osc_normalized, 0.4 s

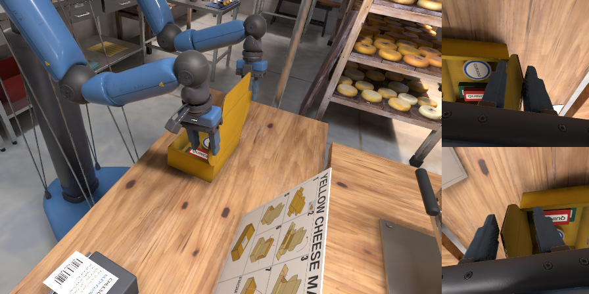R 586 -161 180, 18 14 -97, -98 7 -17, 49. L 611 170 181, 17 -17 -97, 98 -7 18, 26. Base. Camera 770 -690 643, -20 75 -63, 93 36 13

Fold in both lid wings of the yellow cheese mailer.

[-0.038, 0.010, -0.003, 0.000, 0.000, 0.000, 0.99, -0.042, -0.004, -0.003, 0.000, 0.000, 0.000, 1.00, 0.000, 0.000, 0.000]
